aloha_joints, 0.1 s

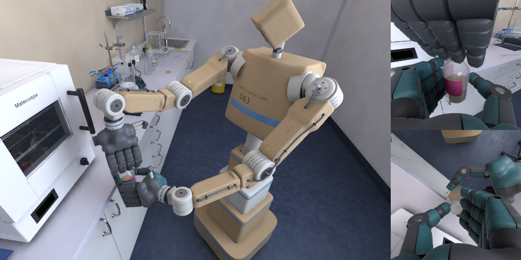R joints 72 7 42 15 -110 -69, 700 -126 157, 0 1 -100, 10 100 1, 21, tips 0 -26 180, 43 21 183, 14 21 183, -14 21 183, -43 21 183. L joints 40 -2 51 80 -56 5, 697 -113 74, 37 -91 -18, -93 -37 0, 55, tips 0 43 180, 43 -39 183, 14 -39 183, -14 -39 183, -43 -39 183. Torso joints 579. Camera 846 474 726, -52 -63 -58, -79 62 4
[0.702, -0.039, 0.890, 1.405, -0.977, 0.091, 0.35, 0.000, 0.043, 0.180, 0.043, -0.039, 0.183, 0.014, -0.039, 0.183, -0.014, -0.039, 0.183, -0.043, -0.039, 0.183, 1.257, 0.125, 0.742, 0.263, -1.926, -1.205, 0.13, 0.000, -0.026, 0.180, 0.043, 0.021, 0.183, 0.014, 0.021, 0.183, -0.014, 0.021, 0.183, -0.043, 0.021, 0.183, 0.579]

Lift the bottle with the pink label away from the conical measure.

[0.700, -0.038, 0.895, 1.400, -0.978, 0.093, 0.26, 0.000, 0.013, 0.172, 0.043, -0.027, 0.181, 0.014, -0.025, 0.180, -0.014, -0.025, 0.180, -0.043, -0.025, 0.180, 1.262, 0.122, 0.732, 0.250, -1.923, -1.678, 0.04, 0.000, -0.002, 0.170, 0.043, 0.011, 0.179, 0.014, 0.009, 0.178, -0.014, 0.009, 0.178, -0.043, 0.011, 0.179, 0.579]
